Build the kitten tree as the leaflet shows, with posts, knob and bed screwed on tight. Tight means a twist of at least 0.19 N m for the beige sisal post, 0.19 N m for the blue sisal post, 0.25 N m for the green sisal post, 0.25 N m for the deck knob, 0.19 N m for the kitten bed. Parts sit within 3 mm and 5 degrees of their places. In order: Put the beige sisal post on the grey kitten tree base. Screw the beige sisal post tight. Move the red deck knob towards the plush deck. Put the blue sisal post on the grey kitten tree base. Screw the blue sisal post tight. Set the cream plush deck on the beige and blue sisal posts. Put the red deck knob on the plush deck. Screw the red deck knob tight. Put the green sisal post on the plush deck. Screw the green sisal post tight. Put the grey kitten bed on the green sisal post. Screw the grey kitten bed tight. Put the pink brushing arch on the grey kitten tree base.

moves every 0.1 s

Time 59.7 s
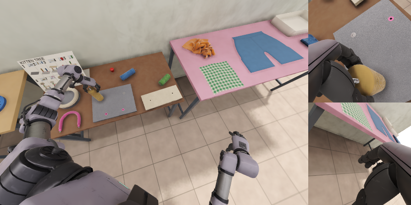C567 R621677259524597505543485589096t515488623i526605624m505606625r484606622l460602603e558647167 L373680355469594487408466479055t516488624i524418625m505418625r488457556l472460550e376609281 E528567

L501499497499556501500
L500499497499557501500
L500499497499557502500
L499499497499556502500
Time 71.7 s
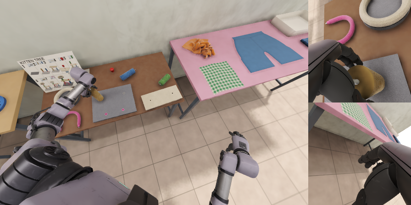C567 R621677259524597505543485589096t515488623i526605624m505606625r484606622l460602603e558647167 L373681354523594525576466555069t515495624i524411625m505411626r489460566l473462559e377616274 E528567

L500500500500501500500i500505500
Lt500494500i500505500m500505500
L500500500500501500500t500495500i500505500m500505500
Lt499500500i500505500m500505500
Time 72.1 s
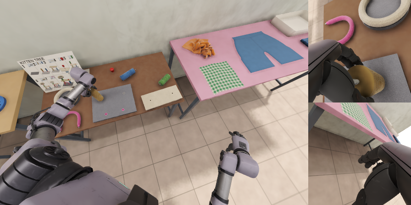C567 R621677259524597505543485589096t515488623i526605624m505606625r484606622l460602603e558647167 L373681354524594525577466554058t515490624i524417625m505417626r489460566l473462559e376616274 E528567

L500500500500501500500t500498500i500501500m500501499
L500499500500503499500t500489500i500504500m500504499r500500498l500500499
L500499501500505499500t501480498i499507499m500507498r500500497l500500497
L499500501500509500500t501479497i499510499m500509498r500500497
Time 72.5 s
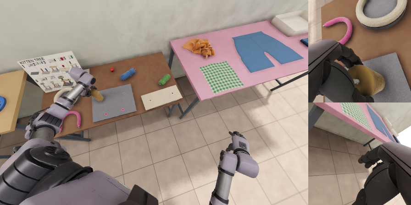C567 R621677259524597505543485589096t515488623i526605624m505606625r484606622l460602603e558647167 L373681354526594523580466550056t515488624i524417625m505417625r489460564l473462557e376616274 E528567

L499500501501515500500t501479497i499512499m500511498r500500497l500500498
L498500501501527500500r500500497l500500498
L498500502500538500500r500500497l500500498
L498500503500547499500r500500497l500500498
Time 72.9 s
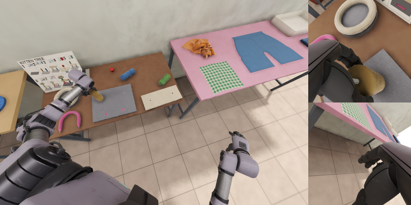C567 R621677259524597505543485589096t515488623i526605624m505606625r484606622l460602603e558647167 L373681354533594510594466510055t515487624i524418625m505418625r489460560l473462555e372613271 E528567

L499500503500553499500
L499500504501555499500r500499498l500499498
L500500504500557499500
L501499503500557499500
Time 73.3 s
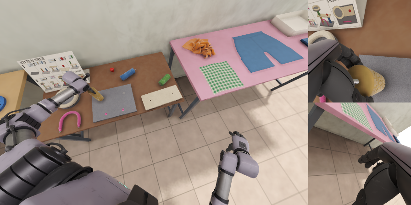C567 R621677259524597505543485589096t515488623i526605624m505606625r484606622l460602603e558647167 L373681355529594482571466439055t515488624i524418625m505418625r488459558l473461553e364602269 E528567

L502499503500556499500r500499499l500499498
L502500503500556499500
L502500502500554499500
L503499502500553499500t502479497r500499499l500499500
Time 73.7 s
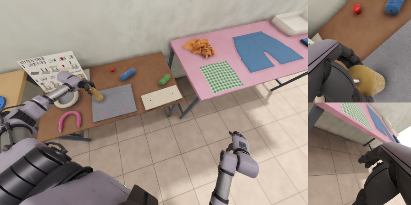C567 R621677259524597505543485589096t515488623i526605624m505606625r484606622l460602603e558647167 L373681355507594466503466406055t515488624i524418625m505418625r488458557l472461551e363598271 E528567

L503499501499553499500
L503499500499554499500
L503499500499556500500
L503499499499556500500
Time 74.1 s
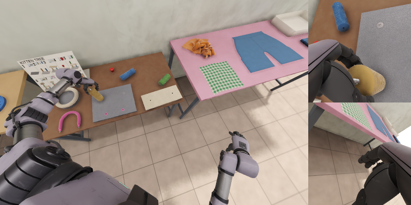C567 R621677259524597505543485589096t515488623i526605624m505606625r484606622l460602603e558647167 L373681355481594472434466433055t516488624i524418625m505418625r488457556l472460551e369604276 E528567

L503499498499556500500
L503499497499557500500
L502499497499557501500
L501499497499557501500
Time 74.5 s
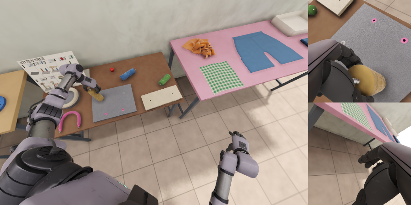C567 R621677259525597505543485589096t515488623i526605624m505606625r484606622l460602603e558647167 L373681355466594496406466504055t516488624i524418625m505418625r488457556l472460551e378610283 E528567

L501499496499556501500
L500499496499556501500
L499499497499557502500
L499499497500550502500
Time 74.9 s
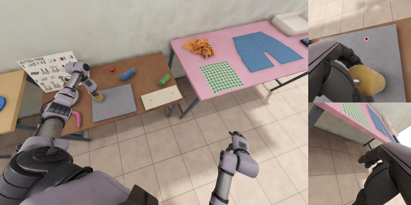C567 R621677259524597505543485589096t515488623i526605624m505606625r484606622l460602603e558647167 L373681354474594522439466572055t515488624i524418625m505418625r488457556l472460551e385614286 E528567

L499499498500540501500
L499499499500525501500
hold
L500499500500502501500
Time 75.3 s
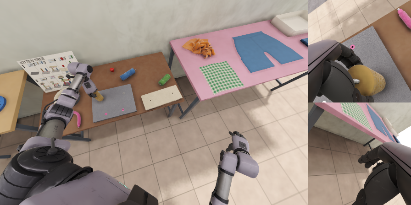C567 R621677259524597505543485589096t515488623i526605624m505606625r484606622l460602603e558647167 L373681354481594528464467587055t515488624i524418625m505418625r488457556l472460551e386616285 E528567

hold
L500499500501500501500
hold
Lt500481498i499511499m500510499
Lt500491500i500505500m500505500
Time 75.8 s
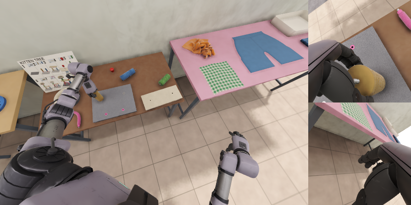C567 R621677259524597505543485589096t515488623i526605624m505606625r484606622l460602603e558647167 L373681354481594528464467587055t515488624i524418625m505418625r488457556l472460551e386617286 E528567

L500499500501499501500t501500500i500499500m500500499
L500499500501498501500t501500500m500499500
L500499500501497500500t500500499i500499500
L500500501501493500500t500500499i500499500m500499500
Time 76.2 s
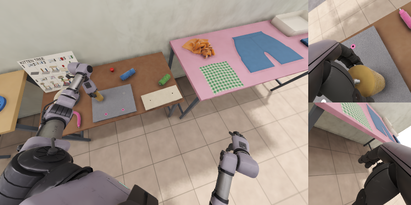C567 R621677259524597505543485589096t515488623i526605624m505606625r484606622l460602603e558647167 L373681354480594528461466585059t515490624i524416625m505416625r488457556l472460551e386616285 E528567

L500500501500488500500t500501500i500499500m500499500
L501500501500478500500t500505501i500495500m500495500r500500501l500500501
L502500502500465500500t500507501m500494500r500501505l500501504
L501500502500455500500t500504500m500496500r500503506l501502505
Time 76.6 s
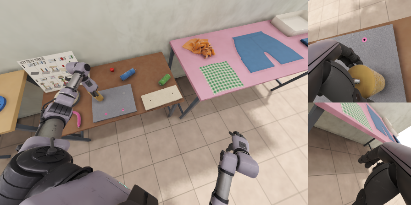C567 R621677259524597505543485589096t515488623i526605624m505606625r484606622l460602603e558647167 L374681354470594518430466563070t515496625i524411626m505411625r488458559l472461554e385615286 E528567

L501500503500448500500m500499500r500502507l501502506
L500500503500445500500r500501505
L500500503500443500500
L499500503501443500500r500500502l500500501
